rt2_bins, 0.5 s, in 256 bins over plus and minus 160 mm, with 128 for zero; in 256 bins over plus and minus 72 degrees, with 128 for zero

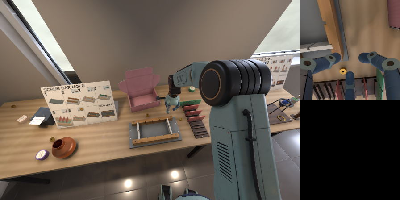R 518 146 107, -2 0 -100, 93 -36 -2, 39, tips 0 -28 146, 23 13 146, -24 14 146. Base. Head 8 50. Camera 49 221 746, 64 9 -77, 14 -99 0

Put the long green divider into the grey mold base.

0 185 62 127 129 128 162 186 128 128 128 128 128 128 128 128 128 128 128 128 128 128
